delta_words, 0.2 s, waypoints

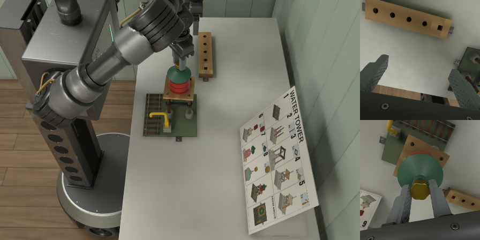R -7 962 917, 0 100 0, -56 0 83, 28. L 56 997 1168, 0 100 0, 0 0 -100, 95. Base. Camera 1989, 0 82 57, 100 0 0

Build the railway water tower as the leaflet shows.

R left 1 down 1 cw 31 close 28 L right 0 B500500500
